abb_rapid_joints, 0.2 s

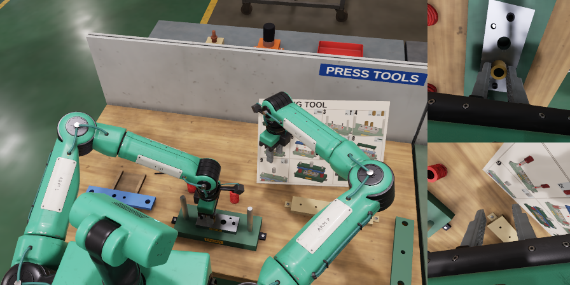R joints 111 44 -110 88 -75 85 -15, 650 -291 160, 0 0 -100, 83 -56 0, 40. L joints 108 2 -111 101 -75 68 -2, 456 -103 65, -1 0 -100, -100 10 1, 23. Torso joints 592. Base. Camera -319 -281 1231, 68 13 -72, 13 -99 -6
T_ROB_R: MoveAbsJ [111.3,44.2,-110.2,88.1,-74.8,85.4,-15.1], vmax, fine, tool0;
T_ROB_R: g_MoveTo 40.1;
T_ROB_L: MoveAbsJ [108.4,1.7,-110.5,101.3,-74.5,67.8,-2.4], vmax, fine, tool0;
T_ROB_L: g_MoveTo 23.1;
Set_torso [591.6];
Set_base [0.0,0.0,0.0];

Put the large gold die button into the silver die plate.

T_ROB_L: MoveAbsJ [107.9,1.5,-110.9,101.2,-75.0,67.5,-2.3], vmax, fine, tool0;
T_ROB_L: g_MoveTo 0.0;
Set_base [0.1,-0.1,0.0];
